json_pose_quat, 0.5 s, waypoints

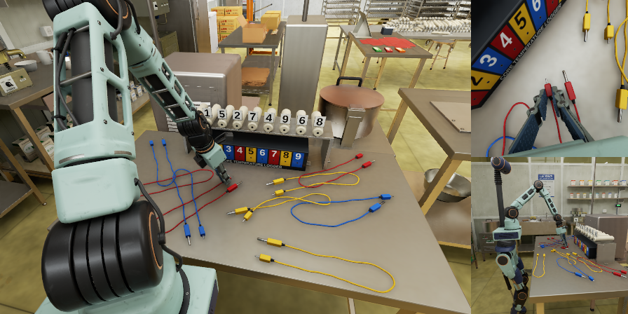R 530 -31 875, 25 -23 -94, -67 -74 0, 14. Base. Camera -110 -181 1465, 79 13 -60, 14 -99 -3
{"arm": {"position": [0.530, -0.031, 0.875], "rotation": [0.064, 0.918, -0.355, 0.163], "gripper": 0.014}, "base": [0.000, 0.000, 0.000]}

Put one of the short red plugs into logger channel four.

{"arm": {"position": [0.550, -0.047, 0.931], "rotation": [0.037, 0.962, -0.210, 0.173], "gripper": 0.000}}
